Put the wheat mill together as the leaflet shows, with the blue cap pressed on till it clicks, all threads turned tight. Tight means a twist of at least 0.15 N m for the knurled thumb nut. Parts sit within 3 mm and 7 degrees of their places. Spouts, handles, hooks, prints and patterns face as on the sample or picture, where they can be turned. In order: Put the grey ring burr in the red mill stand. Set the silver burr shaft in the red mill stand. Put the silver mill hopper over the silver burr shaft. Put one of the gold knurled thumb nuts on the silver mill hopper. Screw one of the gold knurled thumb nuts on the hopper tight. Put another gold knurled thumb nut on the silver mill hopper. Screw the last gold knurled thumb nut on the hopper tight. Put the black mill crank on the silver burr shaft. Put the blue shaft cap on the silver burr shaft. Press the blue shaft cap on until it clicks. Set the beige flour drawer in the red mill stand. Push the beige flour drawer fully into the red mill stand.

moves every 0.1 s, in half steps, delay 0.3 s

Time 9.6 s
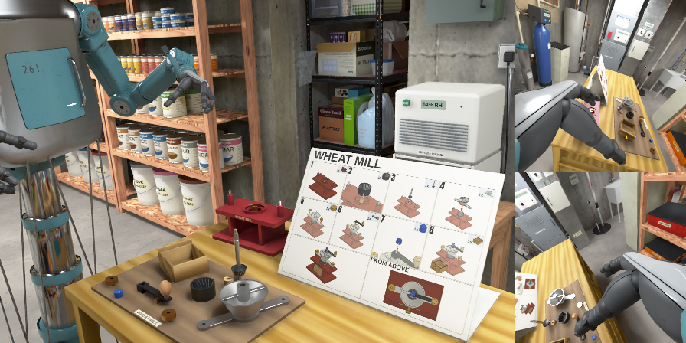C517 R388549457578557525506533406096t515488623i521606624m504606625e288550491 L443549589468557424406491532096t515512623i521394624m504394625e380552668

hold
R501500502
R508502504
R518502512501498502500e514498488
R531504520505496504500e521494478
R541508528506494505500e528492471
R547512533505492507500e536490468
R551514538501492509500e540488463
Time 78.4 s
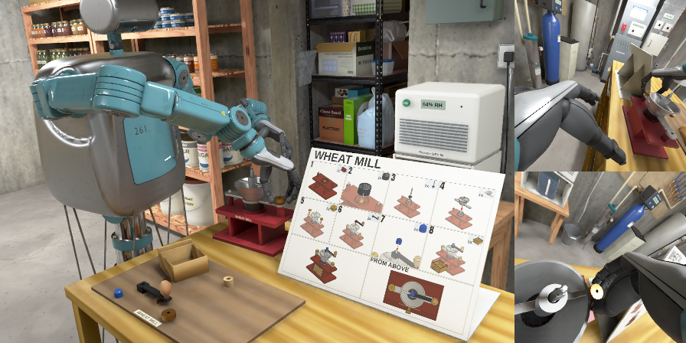C517 R503602537500600500600500505030t512523624i524567626m506569626e426526493 L497594611468557424406491532096t515512623i521394624m504394625e438588703

Rt501500500
hold
R500500500500482500500
R498502501501456502500
R499500498501440502500
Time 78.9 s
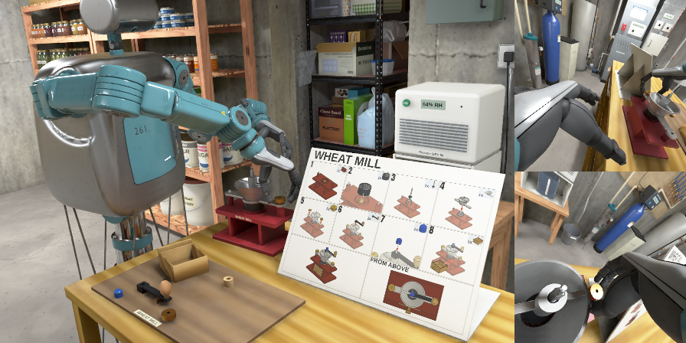C517 R503602537500600500600500505037t514521624i524573626m507572625e426526493 L497594611468557424406491532096t515512623i521394624m504394625e438588703

R502500499500438500500
R503500501499438498500
R503500501499438498500e495562493
R500500500500432500500e499582503
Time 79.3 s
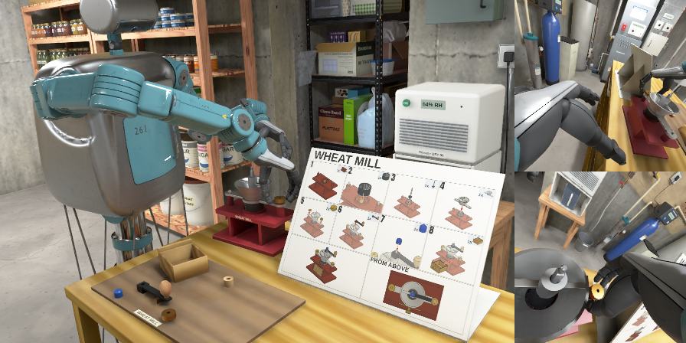C517 R503602537499600500593501536037t515521624i524573626m507572625e425527492 L497594611468557424406491532096t515512623i521394624m504394625e438588703

R499502498500420500500
R499502498500410500500
R500500500500404500500
R499500503502420499500
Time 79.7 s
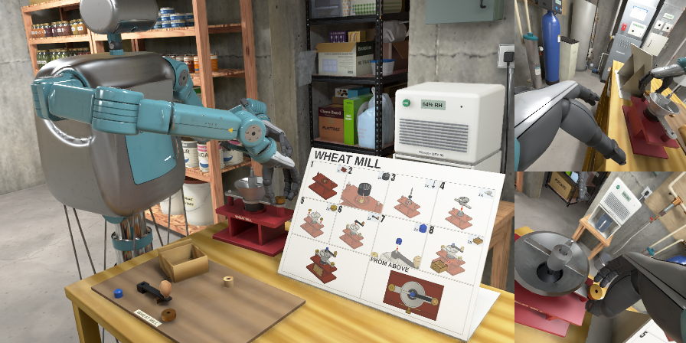C517 R503602537499600500567501574037t515521624i524573626m507572625e425541493 L497594611468557424406491532096t515512623i521394624m504394625e438588703

R499500503502456499500
hold
R501500497497498499500
R501500497
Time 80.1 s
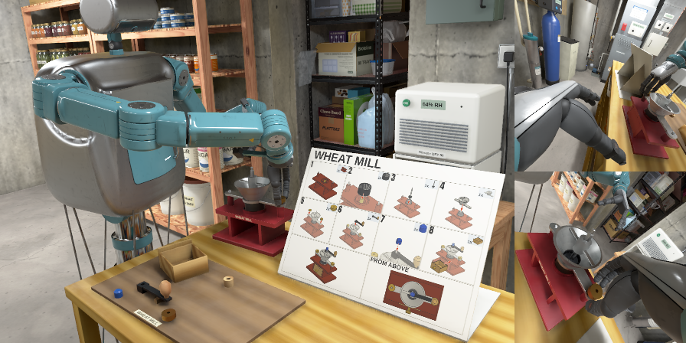C517 R503602537499600501515499599037t515521624i524573626m507572625e434545506 L497594611468557424406491532096t515512623i521394624m504394625e438588703

Rt500502500i500497500m500498500
Rt500505500i500494500m500495500
Ri500494500
Rt500504500i500494500m500495500
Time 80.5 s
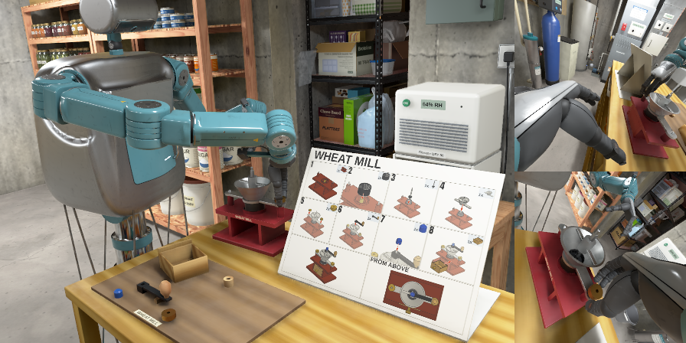C517 R503602537500600500512500599037t515521624i524573626m507572625e435545506 L497594611468557424406491532096t515512623i521394624m504394625e438588703

Rt500504500i500494500m500495500
Rt500504500i500494500m500495500
Rt500499500i499499499m500495500
Rt501505499i499496499m500498499
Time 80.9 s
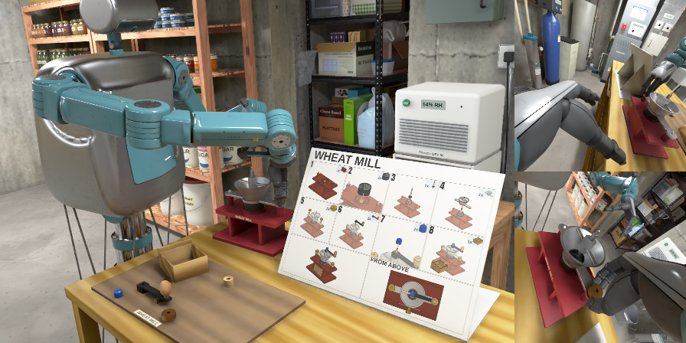C517 R503602537500600500512500599025t515526624i524565626m507566625e435545506 L497594611468557424406491532096t515512623i521394624m504394625e438588703

Rt502517495i498490497m499494497
Rt503528490i498485495m499489494
R500500500500504500500t503531488i497483494m499487494
R500500500500530500500i497482494
R499498498500558500500t504523492i497485495m500490496
R499498498500566500500t504521494i498487496m500492497e455486439
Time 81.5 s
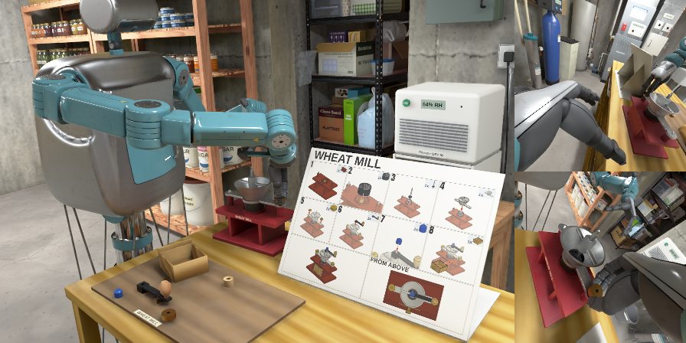C517 R503602537500600500513500599019t514529624i524563626m506563624e435545505 L497594611468557424406491532096t515512623i521394624m504394625e438588703

R499498498500558500500t508523492i497486495m500490496
R502498499502538499500t508526491i497486495m499487495
Rt509529489i497485495m499485494
Rt510529489
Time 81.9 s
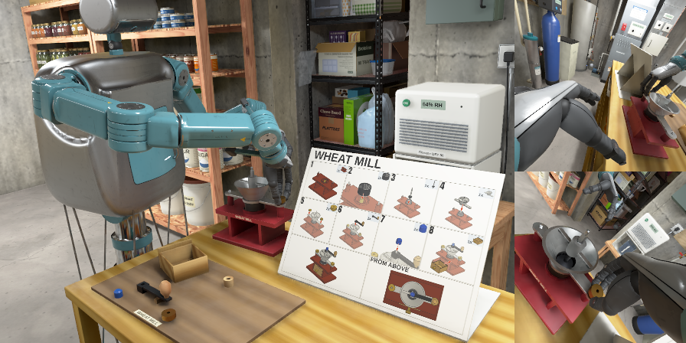C517 R503602537499600500551501586019t511529624i525561625m506564625e426543494 L497594611468557424406491532096t515512623i521394624m504394625e438588703

Ri497486494m499485493
hold
R503500498497516499500
R504500495497544499500t511529489
R504498495500554500500e487462482
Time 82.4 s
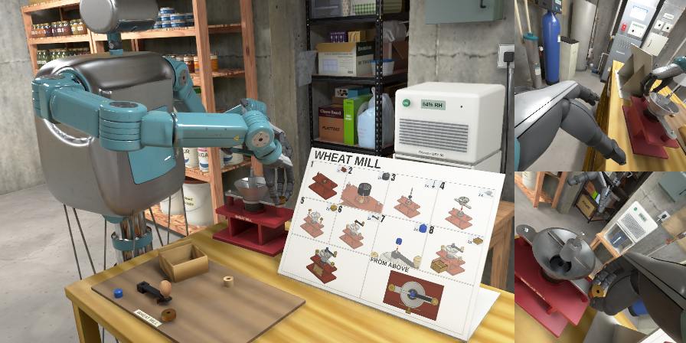C517 R503602537499600501557500582018t511529624i525560625m506564625e425543493 L497594611468557424406491532096t515512623i521394624m504394625e438588703

R504498495500534500500
Rt512529489i496486495
hold
Rt514529489
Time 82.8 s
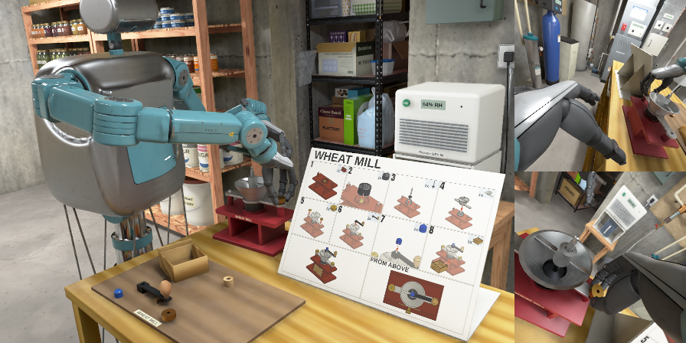C517 R503602537499600500576500565018t510529623i525560625m505564625e423537490 L497594611468557424406491532096t515512623i521394624m504394625e438588703

R504498495499504498500
R504500495499516498500
R504500495500530500500
R504498495500526500500
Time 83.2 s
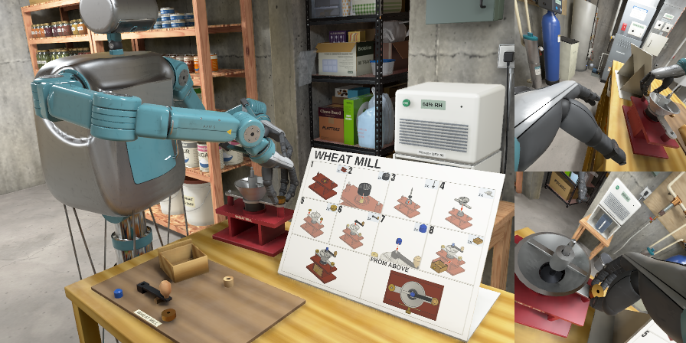C517 R503602537499600500577500564018t511529624i525561625m505564625e423537490 L497594611468557424406491532096t515512623i521394624m504394625e438588703

Rt514530488i496485494
hold
hold
Rt509517495i498491497m500492497
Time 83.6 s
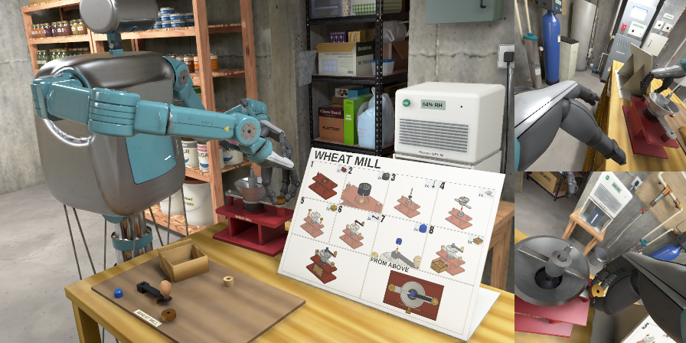C517 R503602537499600501585500552018t511529624i525561625m505564625e423535490 L497594611468557424406491532096t515512623i521394624m504394625e438588703

Rt501502500i500499500m500499500
Rt500499500i500501500m500501500
Rt500499500i500502500m500501500
Rt501499500i500502500m500502500
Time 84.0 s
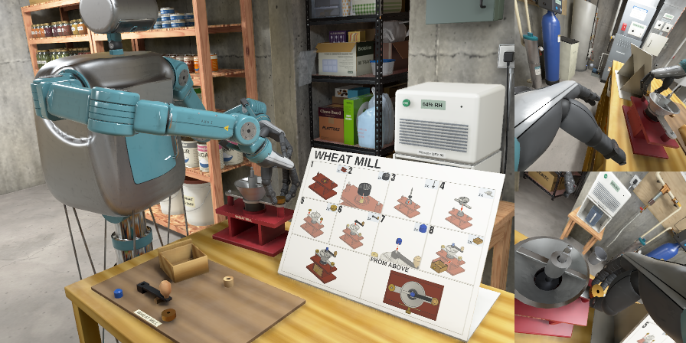C517 R503602537499600501585500552020t511528624i525561625m506564625e423535490 L497594611468557424406491532096t515512623i521394624m504394625e438588703

Rt501498500i500501500m500502500
R500500500t502493500i499508499m500507500
Rt503494500i499509499m500505500
Rt503497500m501504500
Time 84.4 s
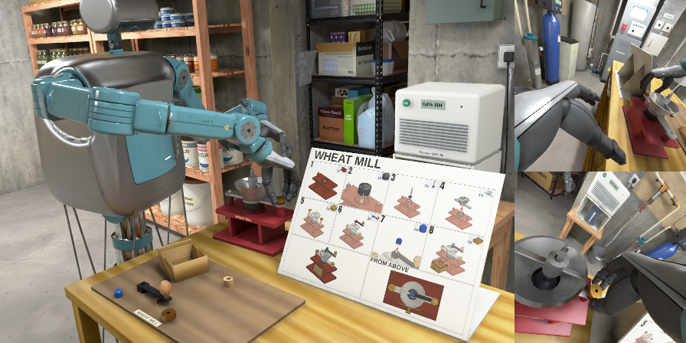C517 R503602536500600501586500551025t511526624i525565626m506567625e423535489 L497594611468557424406491532096t515512623i521394624m504394625e438588703

Ri499502500
hold
Rt501500500
Ri500499500
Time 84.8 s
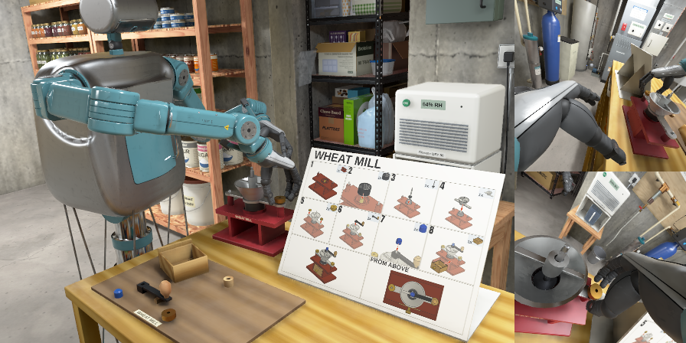C517 R503602536500600500586500551036t514521624i523573625m506572625e423534490 L497594611468557424406491532096t515512623i521394624m504394625e438588703

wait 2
R500486500
R498470497
R487460482500498500500
R474462462500494500500
R455478434500492500500
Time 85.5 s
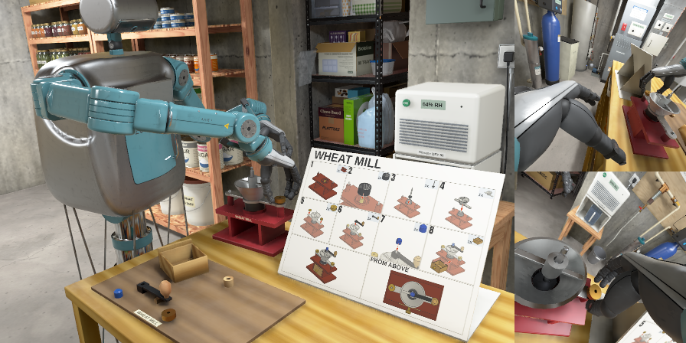C517 R503599536500600500586500551036t515521624i524572625m507572625e422533489 L497594611468557424406491532096t515512623i521394624m504394625e438588703

R441494414500490500500e433500452
R434512407498490501500
R434520407500490500500
R434526407500490500500
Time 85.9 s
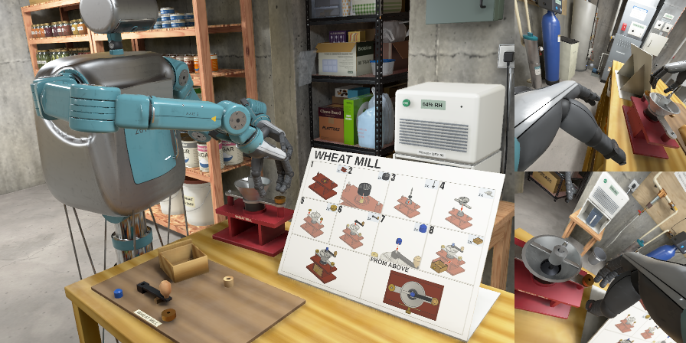C517 R495594524500600500583500556036t515521624i524572625m507572625e411532481 L497594611468557424406491532096t515512623i521394624m504394625e438588703

R434530407500490500500
R435532409498490501500e432516479
R433534410498490501500e438512484
R433534410498488501500
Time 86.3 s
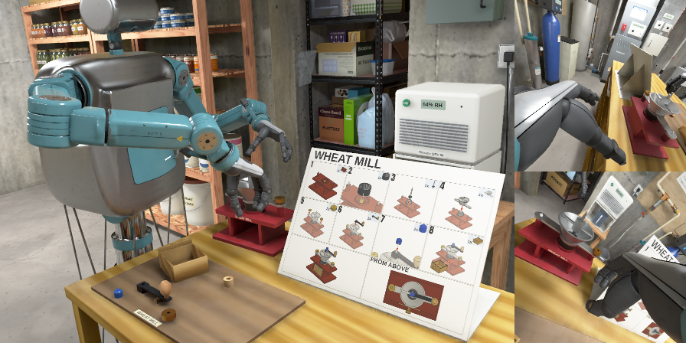C517 R481599505501600500579500562036t515521624i524572625m507572625e395536473 L497594611468557424406491532096t515512623i521394624m504394625e438588703

R431536411500488500500
R433538413500490500500
R433540413498490501500
R432540416498490501500
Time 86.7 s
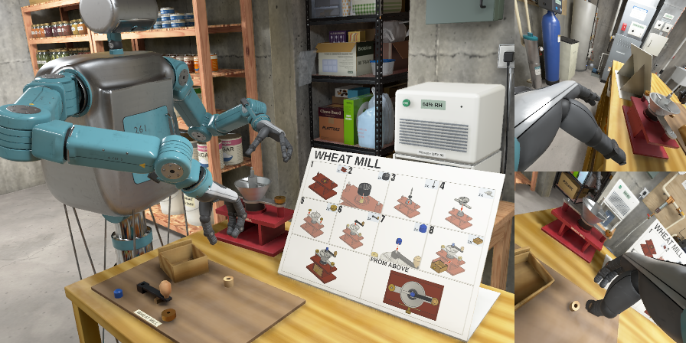C517 R467606486500600500574500568036t515521624i524572625m507572625e382540471 L497594611468557424406491532096t515512623i521394624m504394625e438588703

R432542418498490501500e477510499
R435544423498490501500e484510501
R441544432498490501500e492514503
R458538456500492500500
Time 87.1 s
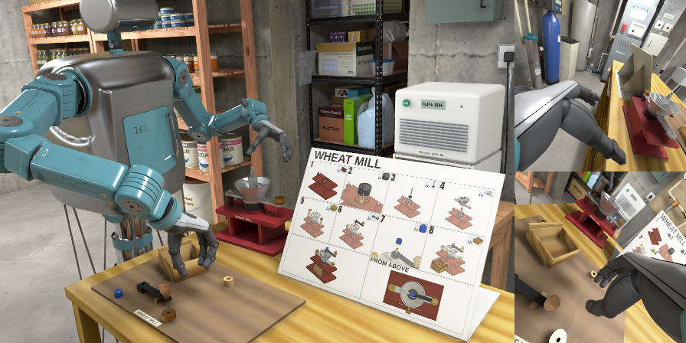C517 R452615468500600499569500573036t515521624i524572625m507572625e375543470 L497594611468557424406491532096t515512623i521394624m504394625e438588703

R479532480
R494518495
hold
hold
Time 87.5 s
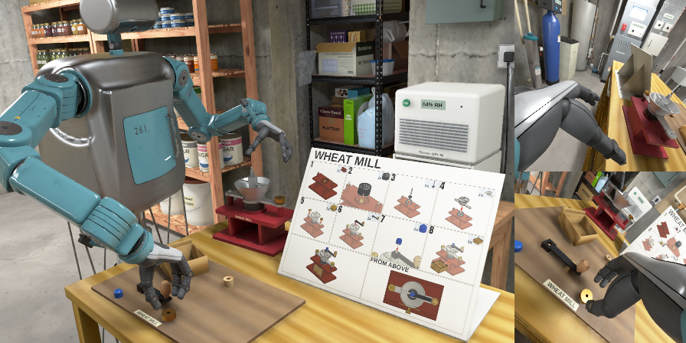C517 R443623458501600500565500576036t515521624i524572625m507572625e375546471 L497594611468557424406491532096t515512623i521394624m504394625e438588703

R501512502
R502524503
R502530503
R501528502
R500516500
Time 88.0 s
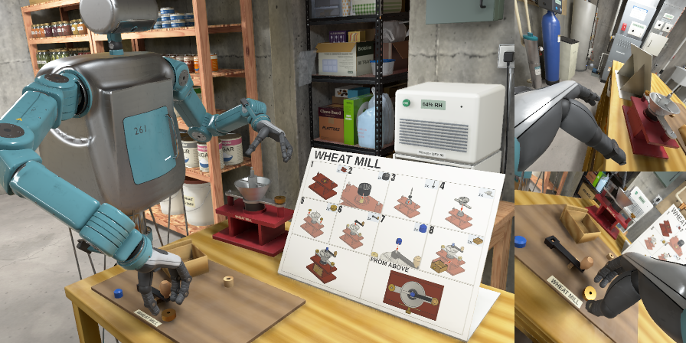C517 R443625458500600499565500576036t515521624i524572625m507572625e376548471 L497594611468557424406491532096t515512623i521394624m504394625e438588703

R500506500
hold
hold
Rt500504500i500496500m500495500
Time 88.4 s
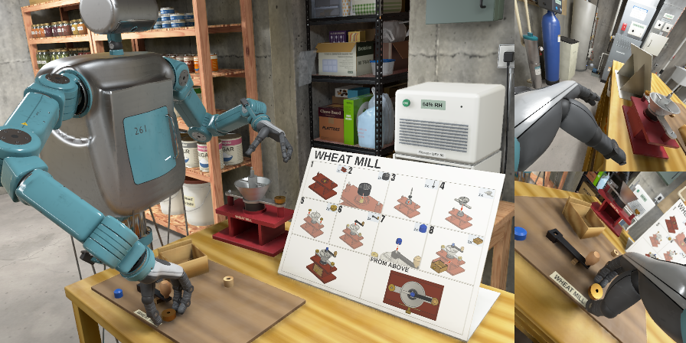C517 R444629459500600499565500576036t515521624i524572625m507572625e377550472 L497594611468557424406491532096t515512623i521394624m504394625e438588703

hold
Ri500496500m500495500
Rt500503500i500496500m500495500
Rt500503500i500496500m500495500
Rt500503500i500496500m500495500
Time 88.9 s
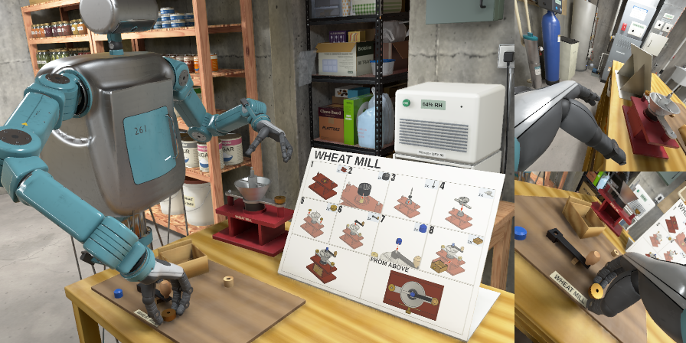C517 R444629459500600499565500576028t515525624i524568625m506567625e377550472 L497594611468557424406491532096t515512623i521394624m504394625e438588703

Rt500498500i500496500m500500499
Rt501500500i500501500m500499499
Rt501507499i500499500m500496499
Rt501513497i499497499m500493498
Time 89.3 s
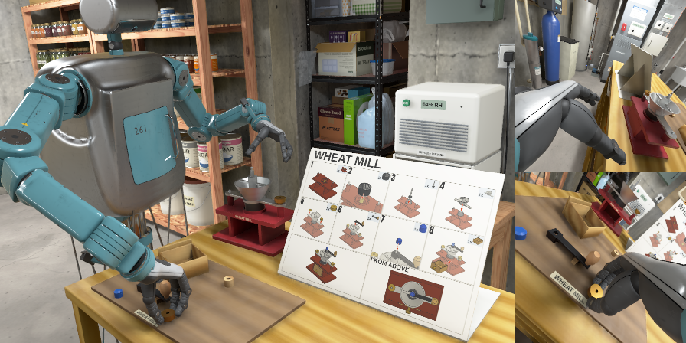C517 R444629459500600499565500576024t515525624i524564625m507564626e377550472 L497594611468557424406491532096t515512623i521394624m504394625e438588703

Ri499495498
Ri499494499
R500494500i500494499m499493498
R500482500t500511498
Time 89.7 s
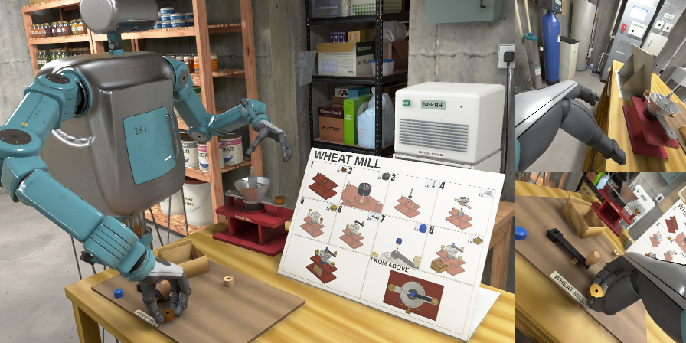C517 R444629459500600499565501576021t516527624i523564625m507563625e377550472 L497594611468557424406491532096t515512623i521394624m504394625e438588703

R499458503
R500434510t500512497i499495498
R498418526t500513497
R498418550t500514496i499494498m500493497
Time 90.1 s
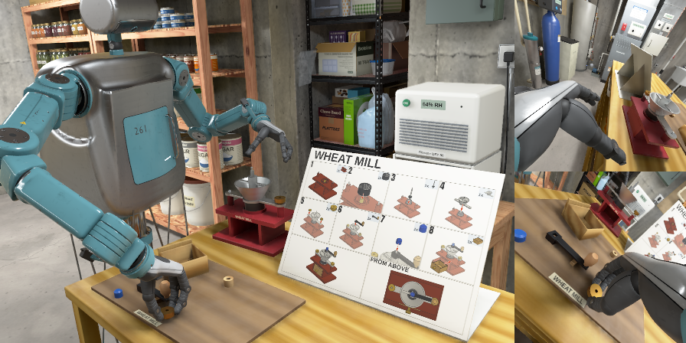C517 R444625459500600499565500576021t515527624i524564625m506562625e375548471 L497594611468557424406491532096t515512623i521394624m504394625e438588703

R499430576501498502500t501515496e459462497
R502450594500492500500m500492497
R506468603500488500500
R511482607500486500500
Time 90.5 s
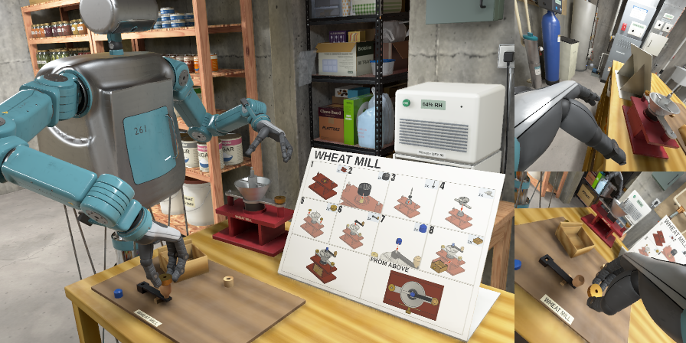C517 R443609469500600499564501576020t515527624i524564625m506562625e366540470 L497594611468557424406491532096t515512623i521394624m504394625e438588703

R515488609500484500500
R517490610500484500500
R519490608502484499500e538498498
R522492606503484501500
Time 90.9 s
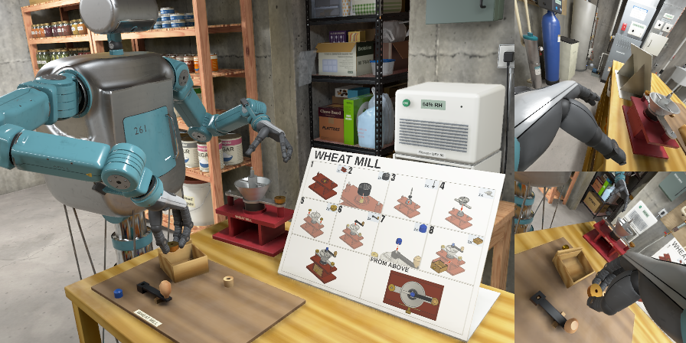C517 R445604490500600498557502582020t515527624i524564625m507562626e365538470 L497594611468557424406491532096t515512623i521394624m504394625e438588703

R527492606500484500500
R529490606500486500500
R531488605502486499500
R533488604503484501500e582500514
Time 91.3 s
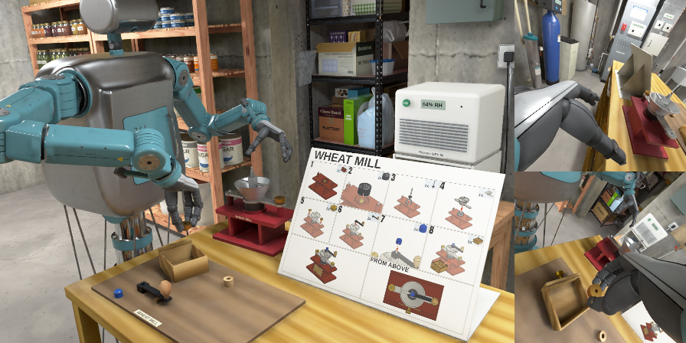C517 R450603513500600498547502588020t515527624i524564625m507562626e375539470 L497594611468557424406491532096t515512623i521394624m504394625e438588703

R536488601501484502500e589494519
R541486601500486500500
R542484600502486499500
R544482599502484499500
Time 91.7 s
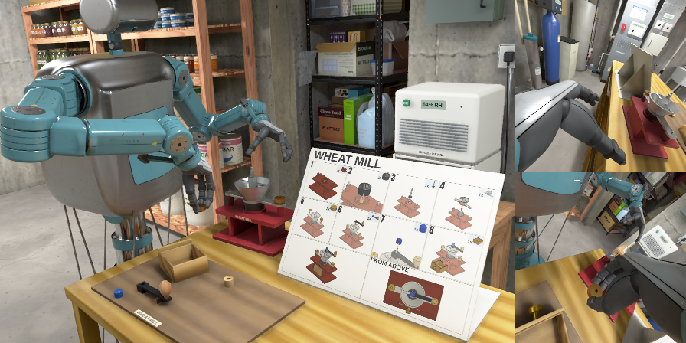C517 R456600535500600498537502593020t515527624i524564625m507562626e392539473 L497594611468557424406491532096t515512623i521394624m504394625e438588703

R544484591503486501500
R543488580501488502500e578496550
R533500558500490500500e557498541
R517512532
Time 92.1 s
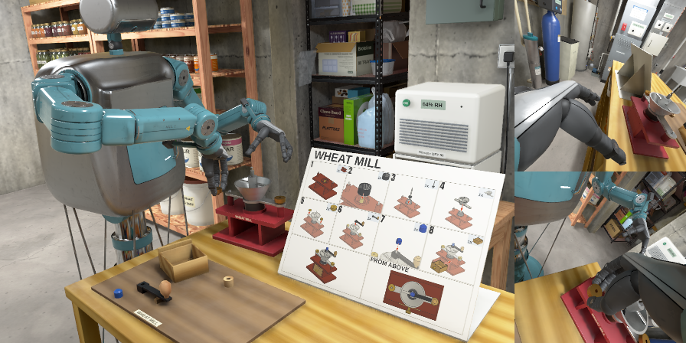C517 R466597555500600499527501596020t515527624i524564625m507562626e412539482 L497594611468557424406491532096t515512623i521394624m504394625e438588703

R506516513502498499500
hold
hold
hold
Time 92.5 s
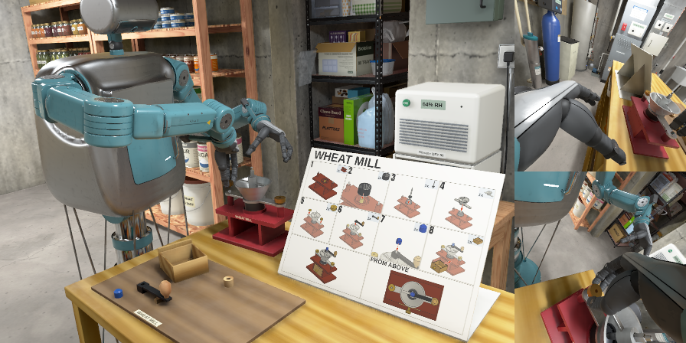C517 R470599563500600499522501597020t515527624i524564625m507562626e420540488 L497594611468557424406491532096t515512623i521394624m504394625e438588703

R500504500501500494500
R500506500502500492500
R500508500501500494500
R502510499499500496500
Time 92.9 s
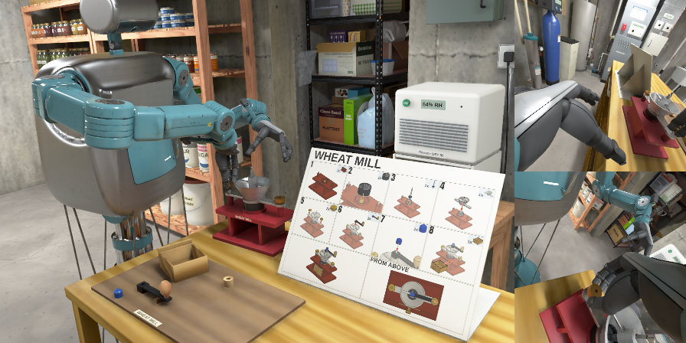C517 R470599563501600499522500597020t515527624i524564625m507562626e420540487 L497594611468557424406491532096t515512623i521394624m504394625e438588703

R502510499501500497500
R500508500500504500500
R500504500500524500500m499491496
R500504500499544498500
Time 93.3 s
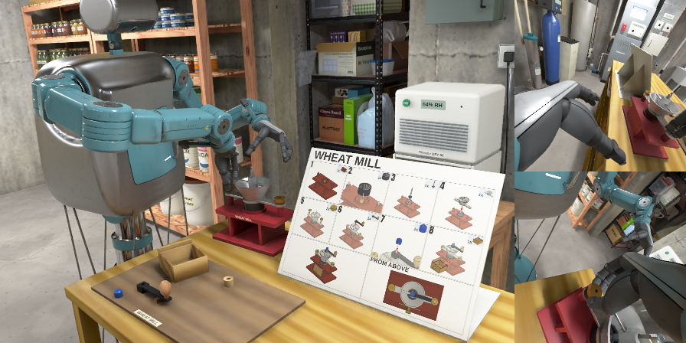C517 R471601563505600500522499597020t515528624i524564625m507562626e419542487 L497594611468557424406491532096t515512623i521394624m504394625e438588703

R499504498500560500500
R499502498500562500500
R500502500500542500500
hold
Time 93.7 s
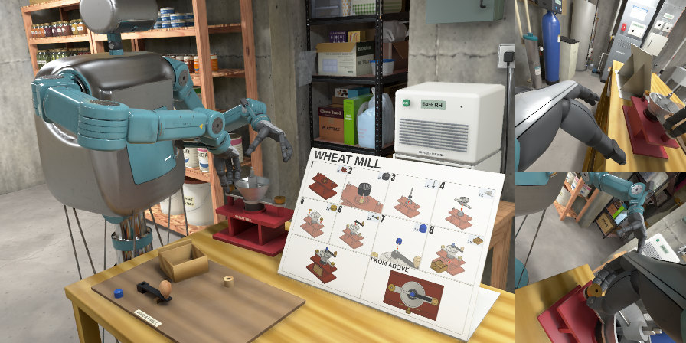C517 R471601563505600498548499588020t515528624i524564625m506561625e417540485 L497594611468557424406491532096t515512623i521394624m504394625e438588703

hold
hold
Rt500507498i499497499m500496498
Rt500501500i500500501m500499500
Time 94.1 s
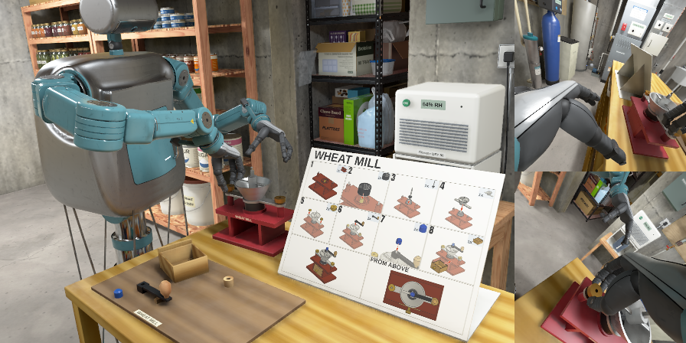C517 R471601563505600497563499578022t515526624i524564626m506562625e416540485 L497594611468557424406491532096t515512623i521394624m504394625e438588703

Rt500499500i500501500m500501500
Rt500499500i500502500m500502500
Rt500498500i500502500m500502500
Rt500498500i500503500m500503500
Rt500495500i500506500m500509500
Rt500497500
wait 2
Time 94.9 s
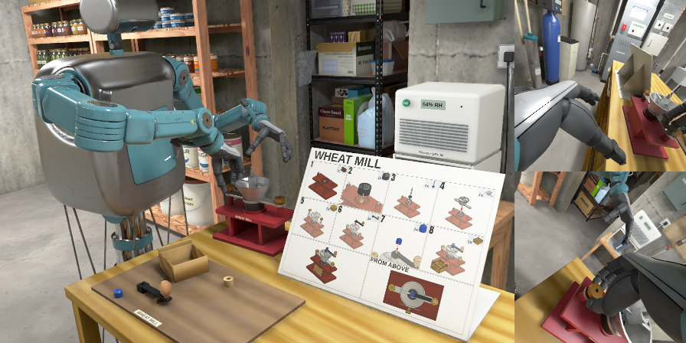C517 R471601563505600497563499578027t515524624i524567625m506565625e416540485 L497594611468557424406491532096t515512623i521394624m504394625e438588703

R502500503502500503500m501500500
R510500510505502507500
R508500522505502507500
R496500529503500505500
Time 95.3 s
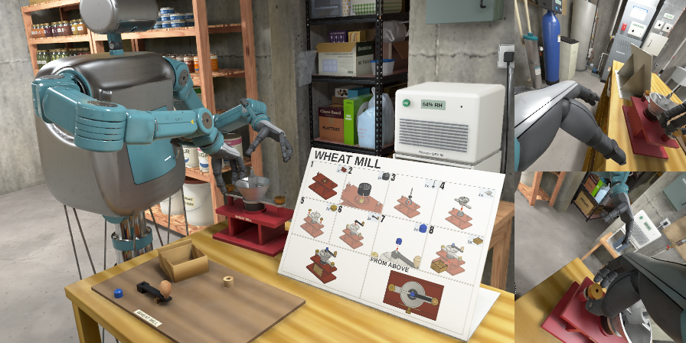C517 R471601563504600497563499578036t515522624i524572625m506573625e417540485 L497594611468557424406491532096t515512623i521394624m504394625e438588703

R495500535
R506500540t502506500e526500523
R523500533t500507499e528500527
R535500519t499508499e526496523
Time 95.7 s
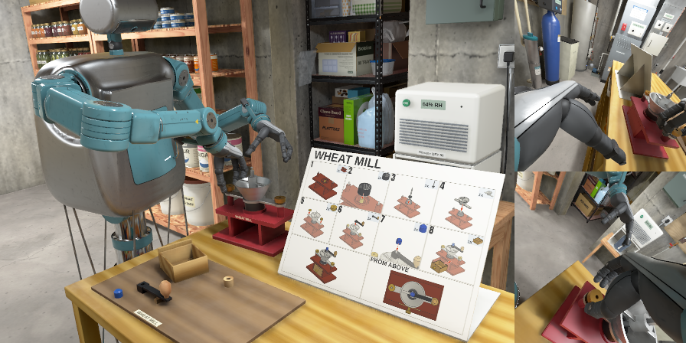C517 R470601568500600500563500577041t514516625i524572625m507572625e420541488 L497594611468557424406491532096t515512623i521394624m504394625e438588703

R537502501t497506499
R533502484
R524500471t497500500
R509500464t497498500
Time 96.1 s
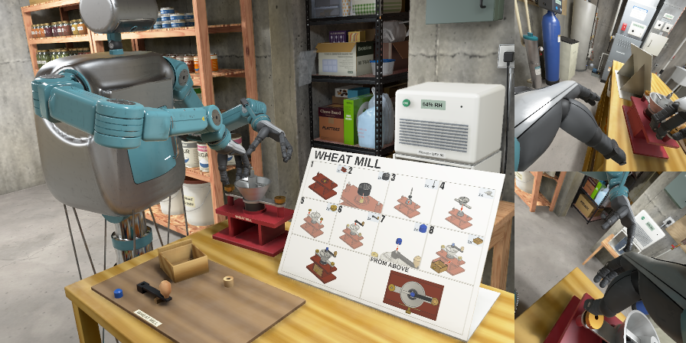C517 R475601574500600500563500577034t517523624i524572625m507572625e425541493 L497594611468557424406491532096t515512623i521394624m504394625e438588703

R494502463t498497500
R477502470t499496501
R467502484t500495501
R462500502t502495501
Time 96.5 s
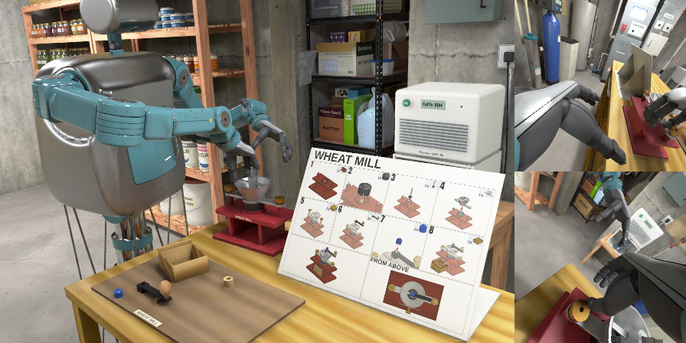C517 R479601568500600500563500577031t514526624i524572625m507572625e422540490 L497594611468557424406491532096t515512623i521394624m504394625e438588703

R466500518t504496501
R474500533
R491500540t506503500
R510500539t504506499
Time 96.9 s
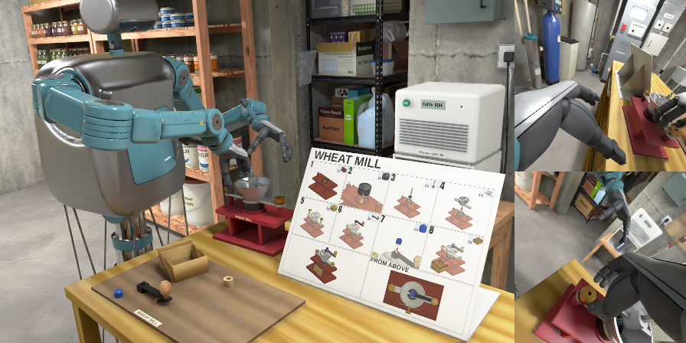C517 R473602565500600500563500577038t510519624i524572625m507572625e419541487 L497594611468557424406491532096t515512623i521394624m504394625e438588703

R525500529t502507499
R535500515t499507499e523496523
R536500499e515492514
R534500482t496503500e505492504
